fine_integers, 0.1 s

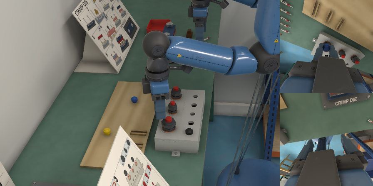R 315 -159 130, 0 0 -100, 0 -100 0, 94. L 393 324 114, 1 1 -100, 29 -96 -1, 25. Base. Camera 181 1307 857, 22 -80 -55, -97 -21 -8
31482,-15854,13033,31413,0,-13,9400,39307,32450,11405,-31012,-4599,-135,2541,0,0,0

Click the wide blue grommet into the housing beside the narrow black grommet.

31512,-15850,13029,31414,0,-4,9400,34168,29742,11428,-31092,-4614,-1,41,4,-14,0
